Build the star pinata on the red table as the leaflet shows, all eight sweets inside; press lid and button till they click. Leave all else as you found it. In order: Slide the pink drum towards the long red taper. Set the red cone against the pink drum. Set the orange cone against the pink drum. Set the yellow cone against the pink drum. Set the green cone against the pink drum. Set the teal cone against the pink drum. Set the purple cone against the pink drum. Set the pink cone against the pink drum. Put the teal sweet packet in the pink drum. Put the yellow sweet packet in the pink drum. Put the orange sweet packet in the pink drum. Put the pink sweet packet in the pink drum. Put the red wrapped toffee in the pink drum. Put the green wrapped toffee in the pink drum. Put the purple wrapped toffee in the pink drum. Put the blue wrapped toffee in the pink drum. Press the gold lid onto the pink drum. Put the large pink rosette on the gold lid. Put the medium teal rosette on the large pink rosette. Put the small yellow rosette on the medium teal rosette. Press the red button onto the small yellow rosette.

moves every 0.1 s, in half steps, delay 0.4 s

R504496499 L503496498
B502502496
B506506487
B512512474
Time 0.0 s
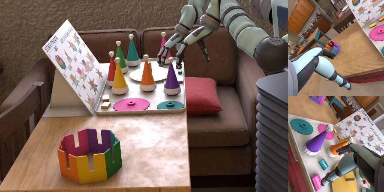C522 R518650708500600500406500465081t513490603i518589604m503590605e577551749 L530618607500600500594500535081t513510603i518411604m503410605e577596549

L501500494 B519518461
B524524450
B529528441
R501496497 B533530434
B535532429
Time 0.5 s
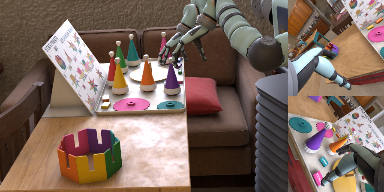C522 R520650711500600500405500470081t513490603i518589604m503590605e579551748 L526617610500600499596500530081t513510603i518411604m503410605e572596548

B537534426
B537534425
B535532428
B533530433
B529527440
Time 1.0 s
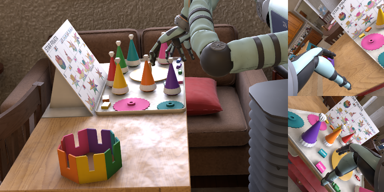C522 R528650717500600500400500494081t513490603i518589604m503590605e594551740 L509618617500600500600500506081t513510603i518411604m503410605e541596547

B525523450
B519519461
B513513473
B506506486
hold
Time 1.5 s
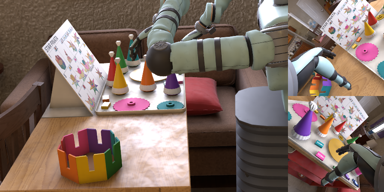C522 R537650722500600500402500519081t513490603i518589604m503590605e608551727 L494618630500600500598500480081t513510603i518411604m503410605e506596555

hold
hold
hold
hold
hold
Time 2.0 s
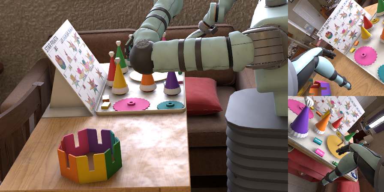C522 R540650723500600500403500526081t513490603i518589604m503590605e612551722 L491618635500600500596500474081t513510603i518411604m503410605e495596560

hold
hold
R502496499
R492492503502502503500
R473482517507506510500e510524515
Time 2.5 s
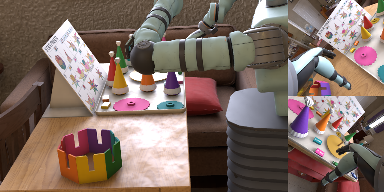C522 R540650723500600500403500526081t513490603i518589604m503590605e612551722 L491618635500600500597500474081t513510603i518411604m503410605e495596559

R448470531510510518500e519548528
R429462542512516521500e519572538
R416456541511518519500e506594544
R406454526507516514500e486612546
R400456499501508504500e456618542
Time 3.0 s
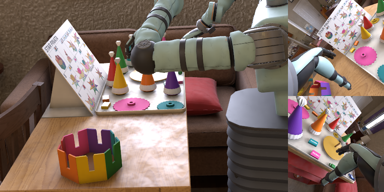C522 R536648726495600503404495529081t513490603i518589604m503590605e613553723 L491618635500600500597500474081t513510603i518411604m503410605e495596559

R397458464495496496500e427612531
R401454430492482488500e402598517
R412452408491470484500e389578501
R429448398494464485500e390552489
R451452405496464488500e405532483
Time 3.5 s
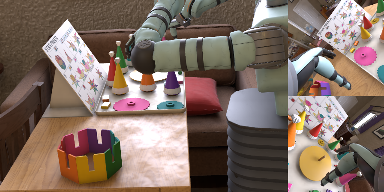C522 R511637733486599508409484539081t513490603i518589604m503590605e611578734 L491618635500600500596500474081t513510603i518411604m503410605e495596559

R469460427499468491500e430518483
R483474458499480496500
R496488483
hold
hold
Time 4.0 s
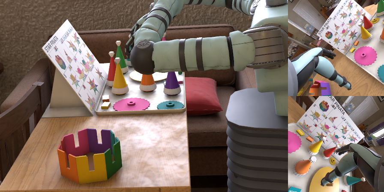C522 R491626709499600500401499512081t513490603i518589604m503590605e584595734 L491618635500600500597500474081t513510603i518411604m503410605e495596559

hold
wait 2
R502496496
R504494495
hold
hold
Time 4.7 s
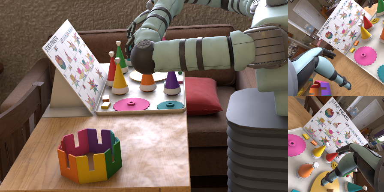C522 R490624706500600500400500506081t513490603i518589604m503590605e579596733 L491618635500600500597500474081t513510603i518411604m503410605e495596559

hold
L480496475500502500500t500495501i500505501m500506500
L457496449500504500500t500489501i500511501m500511500
L442508431500506500500t500489501i500512501m500512500e502556436
L435520421500508500500t500488500i500511500m500512500e511576432
L433528417500508500500t500489500i500511500m500512500
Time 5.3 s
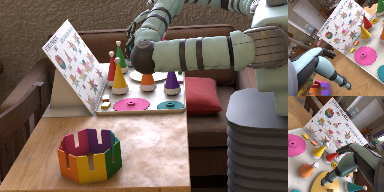C522 R490623706500600500400500507081t513490603i518589604m503590605e579596733 L491618635500600500597500474081t513510603i518411604m503410605e495596559

L433530420501508502500t500489500i500511500m500512500
L433530420501510502500t500488500i500511500m500512500
L434530419498510501500t500495500i500502500m500501500
L434530419498510501500t501484497i500509498m500504499e526542450
L433530420501510502500t500499500i500503500m500503500
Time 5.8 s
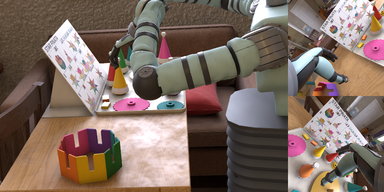C522 R490623705500600500400500507081t513490603i518589604m503590605e579596733 L475622617501600500595499468055t513495605i518428606m504427605e497610542

L431530419501510502500t500497500i500504500m500503500
L431528419498510501500t501486497i500511498m500507499
L434528419498510501500t500501500i500499500m500501500
L434530422499508503500
L434532426499506503500i500494501
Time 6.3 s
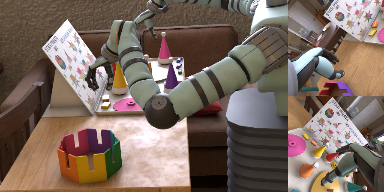C522 R490623705500600500400500507081t513490603i518589604m503590605e579596733 L456631595501600500591500459028t513479604i518440605m504437605e504623526

L439534430
L456536450
L476534473
L492518488
hold
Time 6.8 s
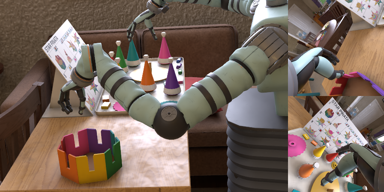C522 R490623705500600500400500507081t513490603i518589604m503590605e579596733 L437640574501600500587500451028t513480604i518440605m504440605e508625518

L503498501500502500500
hold
hold
L502496499
hold
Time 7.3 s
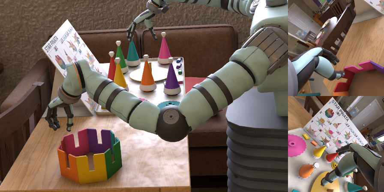C522 R490623705500600500400500507081t513490603i518589604m503590605e579596733 L430647566500600500587500451030t513482604i518440605m504440605e509626518

L502494499
L504492499
hold
hold
hold
L503526501500498500500t500496500i500504500m500504500e507520510
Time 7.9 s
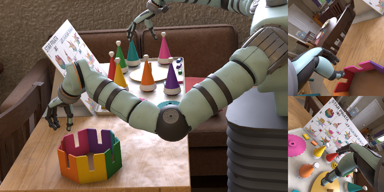C522 R490623705500600500400500507081t513490603i518589604m503590605e579596733 L430647566500600500587500450030t513482604i518440605m504440605e509626518

L503554501t500495500m500505500
L503552501i500505500m500505500
L503538501501500502500t500496500i500505500m500505500
L503520501t500497500i500505500m500505500
Lt500497500i500505500m500505500
Lt499497500i500505500m500505500
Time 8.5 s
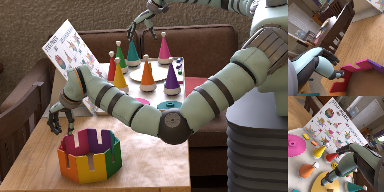C522 R490623705500600500400500507081t513490603i518589604m503590605e579596733 L430652567500600500587500451024t513479604i518442605m504442605e510629519

Lt499497500i500505500m500505500
Lt500496500i500505500m500505500
Lt500496500i500505500m500505500
Lt500496500i500506500m500505500
Lt500496500m500504500
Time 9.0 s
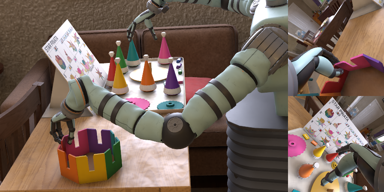C522 R490623705500600500400500507081t513490603i518589604m503590605e579596733 L430658567500600500587500451012t513474604i518450605m504450605e512632519

Lt500496500
Lt500497499i500504499m500502499
Lt501491497i499508497m500503498
Lt502485494i499511495m500505497
Lt502484494
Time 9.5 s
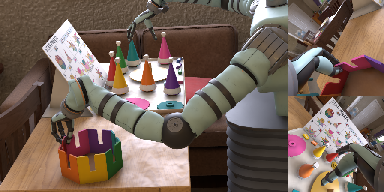C522 R490623705500600500400500507081t513490603i518589604m503590605e579596733 L430658567500600500587500451001t513470604i518456606m504457606e512632519

L502498499t502484493i498511495m501506497
Lt502484494
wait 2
L510498508500506500500
L519498516500512500500
L527496525500518500500
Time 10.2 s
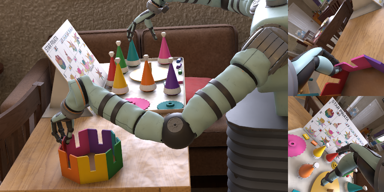C522 R490623705500600500400500507081t513490603i518589604m503590605e579596733 L430658567500600500587500451000t511468604i515458605m504458605e512632519

L533496533500524500500
L539498539500530500500
L545498540500534500500
L550496541500536500500
L553496541502538499500
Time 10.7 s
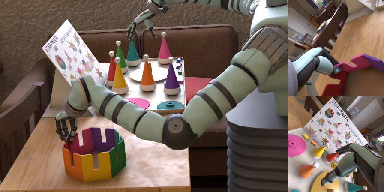C522 R490623705500600500400500507081t513490603i518589604m503590605e579596733 L433658570500600500583500444000t511468604i515458605m504458605e512633519

L552496540502538499500
L553498538500538500500
L555498537500536500500
L556496535501536497500
L554496533501538497500
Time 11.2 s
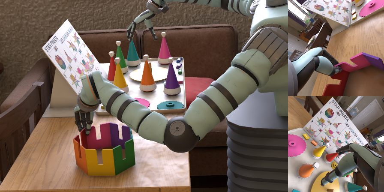C522 R490623705500600500400500507081t513490603i518589604m503590605e579596733 L445658581499600500561500421000t512468604i515458605m504459605e514635519

L555498530502538499500e500510514
L557496529502536499500
L557496526500536500500
L557498526500536500500
L558498523501536497500
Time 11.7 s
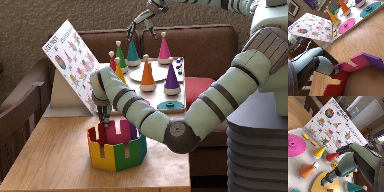C522 R490623705500600500400500507081t513490603i518589604m503590605e579596733 L460658591500600500529500404000t512468604i515458605m504459605e514636520

L557496519501536497500
L557496519500538500500
L556496517500538500500i502513495m500504498
L556496515500536500500e499504516
L554498511500536500500
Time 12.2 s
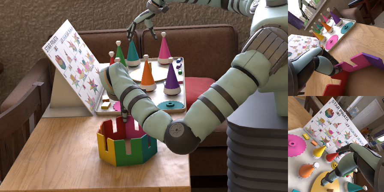C522 R490623705500600500400500507081t513490603i518589604m503590605e579596733 L475658599500600500495500400000t512468604i515458605m504459605e514637522

L550498512501534497500
L542496508501528497500t504485495i502510496m499503499
L534496503500522500500t503487495i502509496
L526498502500516500500i502508497m500502499
L518498502500512500500m500501499
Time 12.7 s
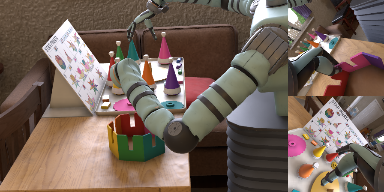C522 R490623705500600500400500507081t513490603i518589604m503590605e579596733 L490658604499600500461500408000t511469604i514458605m504459605e514638524

Lt503486495i501506498
hold
hold
R500490500505492504500t500503501i500498501m500499500 L502496496t501493498i500503499m500501500
R497484502510482508500t500509503i500494502m500497501 L502494496t500501500i499501500m500501500
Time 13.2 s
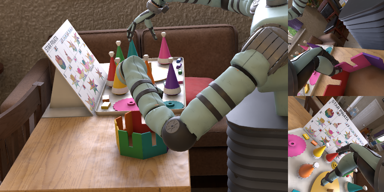C522 R490623705500600500400500507081t513490603i518589604m503590605e579596733 L499658605500600500444500417000t512469604i517459605m503459605e513637526

R491496504511476509500t500504501i500498501m500498500 Lt500502500i499500500m500499500
R487512506512472511500t500498500i500501500m500499500 L502490499t500502500i499499500m500498499
R487518506514470513500 L502464499t500502500i500498501m500497500
R487518506516470513500 L502436496500498500500t500502500i500497500m500497500
R487516506516470513500 L505428489500486500500t501508500i500486501m500489501e482466488
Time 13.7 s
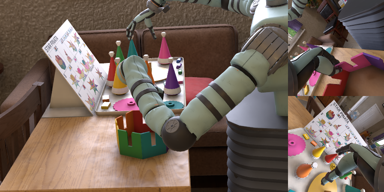C522 R489622706497600504400497500081t513493604i518587605m503589605e580596733 L499658605500600500443500418000t512469604i518457606m503458605e513637526

R489516505515470511500 L506436481502472499500t501513500i500487499m500487500
R491516504514470513500 L498452470502464499500t501514500i500483499m501484500
R492516503515470514500 L490470458499464498500t500508500m501488500
R492518503516470513500 L483486454499464498500t500502500
R492518506515470511500 L477498453500464500500m500497500
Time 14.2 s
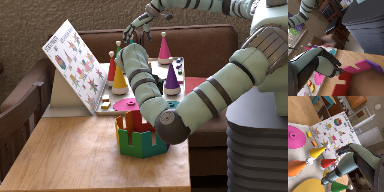C522 R485627709484598514405489471081t513491604i518588605m503588605e581602733 L499647604499600500447500415008t512474605i517453606m503453605e509631524

R493518507515470511500 L475506454500464500500i501499500
R495518506515470511500 L478510457500464500500e531512464
R495518506515470511500 L477512460500464500500
R493518505515470514500 L480514460500464500500
R493520505515470514500 L482514459498464501500
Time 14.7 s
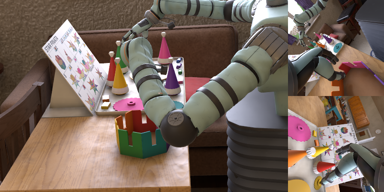C522 R481632711468592521419484444081t513491604i518588605m503588605e583608732 L496640594500600500479500402037t513486605i517437605m504436605e513627511

R493520505515470511500 L482512459500462500500
R493520505515470511500 L483510458500462500500
R493520505516470513500 L486510459498464501500e532508476
R491520504516470513500 L489508456498464501500
R488520504515472511500 L492504457500464500500
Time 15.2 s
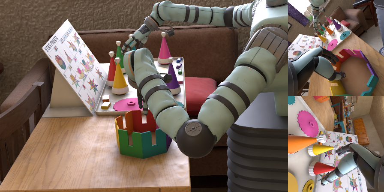C522 R478638712451585521441486421081t513491604i518588605m503588605e583615731 L489644583500600500514500401037t513485605i518436605m503436605e522629500

R488522504515472511500 L495496455500464500500
R486520505514472513500 L503488454500464500500
R486514505511480509500 L508476458500464500500
R490510502509486506500 L509466464498464501500e515470475
R496506501 L512460472498464501500e505464479
